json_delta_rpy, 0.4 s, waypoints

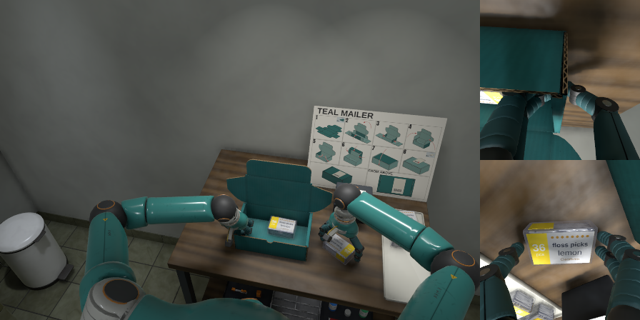R 543 -178 828, 6 -4 -100, 54 84 0, 103, tips 0 -61 146, 12 59 147, -12 59 147. L 540 144 833, 45 -3 -89, 0 100 -3, 4, tips 0 10 145, 12 -10 146, -12 -10 146. Base. Camera -189 -107 1791, 72 23 -65, 26 -96 -6

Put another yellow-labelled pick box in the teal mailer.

{"right": {"position": {"x": 0.0, "y": 0.0, "z": -3.0}, "rotation": {"roll": 0.0, "pitch": -0.1, "yaw": 0.0}, "grip": 0.66, "thumb": {"thumb_x": 0.0, "thumb_y": 14.0, "thumb_z": 0.0}, "index": {"index_x": 0.0, "index_y": -11.0, "index_z": 0.0}, "middle": {"middle_x": 0.0, "middle_y": -11.0, "middle_z": 0.0}}, "left": {"position": {"x": 0.0, "y": 0.0, "z": 0.5}, "grip": 0.00, "thumb": {"thumb_x": 0.0, "thumb_y": -18.4, "thumb_z": -9.4}, "index": {"index_x": 0.0, "index_y": 17.7, "index_z": -8.3}, "middle": {"middle_x": 0.0, "middle_y": 14.2, "middle_z": -6.8}}, "base": {"forward": 0.0, "left": 0.1, "turn_left": 0.0}}
